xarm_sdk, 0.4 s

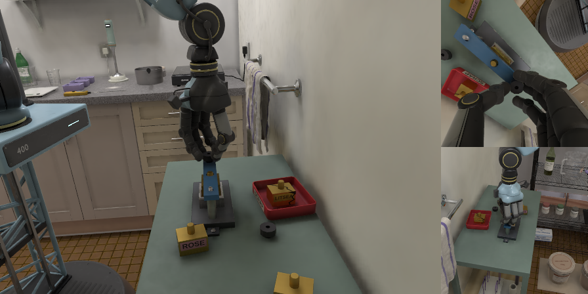R 642 1 112, 0 0 -100, -84 55 0, 24, tips 0 -20 175, 30 6 173, 0 28 179, -30 7 174. Camera 819 -662 403, -21 90 -38, 98 20 -5
arm.set_servo_cartesian([641.6, 1.0, 112.1, 179.9, 0.1, -123.2])
arm.set_gripper_position(136)
arm.move_thumb(0.0, -20.1, 174.7)
arm.move_index(30.3, 5.9, 173.4)
arm.move_middle(0.0, 27.6, 178.9)
arm.move_ring(-30.3, 6.8, 173.5)

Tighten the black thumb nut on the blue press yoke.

arm.set_servo_cartesian([637.7, 1.1, 112.0, 179.9, 0.0, -170.7])
arm.set_gripper_position(51)
arm.move_thumb(0.0, -2.1, 167.7)
arm.move_index(30.3, 7.2, 173.8)
arm.move_middle(0.0, 6.6, 172.9)
arm.move_ring(-30.3, 8.1, 174.0)
